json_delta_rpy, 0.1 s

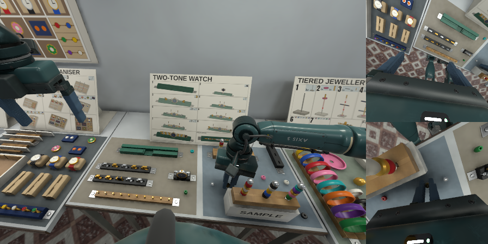R 321 -183 34, -23 10 -97, 39 92 0, 11. L 403 259 289, 1 0 -100, 0 -100 0, 110. Base. Camera 114 -10 493, 76 -9 -64, -11 -99 0

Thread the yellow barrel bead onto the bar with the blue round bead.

{"right": {"position": {"x": 3.3, "y": -1.5, "z": 20.6}, "grip": 0.07}}
